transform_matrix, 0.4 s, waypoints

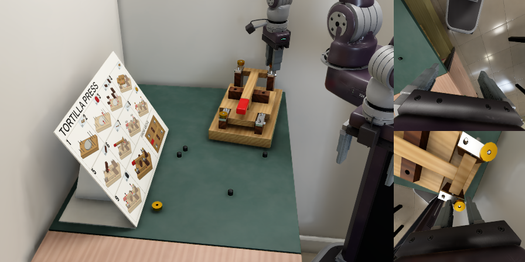R -41 -476 1000, -1 0 -100, -46 -89 0, 32. L 349 14 1057, 0 0 -100, 0 100 0, 94. Base. Camera 1078 224 1602, -60 -57 -56, -68 73 -1
right matrix: 0.890 -0.456 -0.007 -0.041 -0.456 -0.890 0.001 -0.476 -0.007 0.003 -1.000 1.000; gripper: 0.032
left matrix: -1.000 0.000 0.000 0.349 0.000 1.000 0.000 0.014 0.000 0.000 -1.000 1.057; gripper: 0.094
base: 0.000 0.000 0.000

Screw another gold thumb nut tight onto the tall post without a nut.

right matrix: 0.870 0.493 -0.004 -0.042 0.493 -0.870 0.001 -0.476 -0.003 -0.003 -1.000 1.000
left matrix: -1.000 0.000 0.000 0.349 0.000 1.000 -0.001 0.014 0.000 -0.001 -1.000 1.057
